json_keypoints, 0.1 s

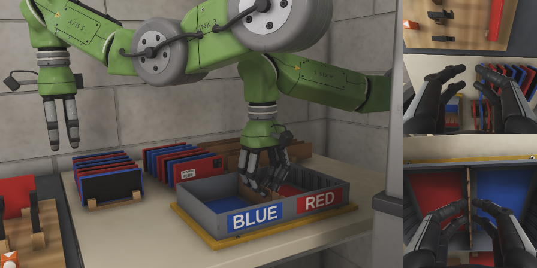R 234 0 53, 1 -2 -100, 23 97 -2, 9, tips 18 -12 146, 18 12 146, -18 12 146, -18 -12 146. L 470 332 175, 0 0 -100, 98 -21 0, 16, tips 18 16 147, 18 -16 146, -18 -16 146, -18 16 146. Base. Camera -255 531 317, 78 -59 -20, -61 -79 -4
{"right": {"points": [233.4, 2.7, 173.4, 231.2, -13.6, 53.7, 237.7, 14.2, 53.2], "thumb": [18.4, -12.3, 146.2], "index": [18.4, 12.2, 145.8], "middle": [-18.4, 12.3, 146.3], "ring": [-18.4, -12.0, 146.4]}, "left": {"points": [470.2, 332.3, 295.0, 487.4, 328.4, 175.0, 452.5, 335.9, 175.1], "thumb": [18.4, 16.2, 146.6], "index": [18.4, -15.6, 146.2], "middle": [-18.4, -15.6, 146.3], "ring": [-18.4, 15.6, 146.2]}, "base": [0.0, 0.0, 0.000]}

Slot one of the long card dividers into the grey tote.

{"right": {"points": [233.5, 2.2, 175.5, 231.2, -14.5, 55.8, 237.8, 14.0, 55.3], "thumb": [18.4, -12.6, 146.3], "index": [18.4, 12.7, 146.0], "middle": [-18.4, 13.2, 146.3], "ring": [-18.4, -12.5, 146.6]}, "left": {"points": [470.5, 332.3, 294.9, 487.9, 328.4, 174.9, 452.4, 336.1, 174.9], "thumb": [18.4, 15.5, 145.9], "index": [18.4, -15.4, 146.6], "middle": [-18.4, -15.4, 146.6], "ring": [-18.4, 15.4, 146.6]}, "base": [0.1, 0.0, 0.000]}
